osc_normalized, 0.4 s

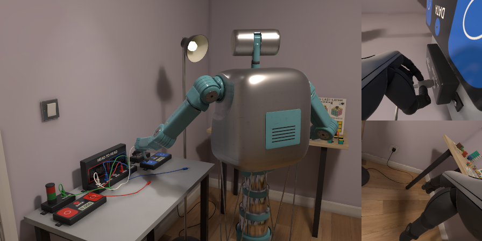R 366 -360 -12, 0 0 -100, 100 0 0, 96, tips 15 -12 123, 21 106 124, 4 106 125. L 632 424 50, 66 40 -64, -65 73 -21, 5, tips 15 -33 107, 18 -60 109, 7 -45 63. Base. Camera -1035 806 657, 90 -37 -23, -38 -92 -1

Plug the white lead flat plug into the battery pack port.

[0.000, 0.000, 0.000, 0.000, 0.000, 0.000, -1.00, 0.000, 0.000, 0.000, 0.000, 0.000, 0.000, 0.000, 0.000, 0.000, 0.005, -0.008, -0.007, 0.105, 0.097, 0.008, 1.00, 0.000, 0.000, 0.000, 0.000, 0.000, 0.000, 0.000, 0.000, 0.000, 0.000, 0.000, 0.000]
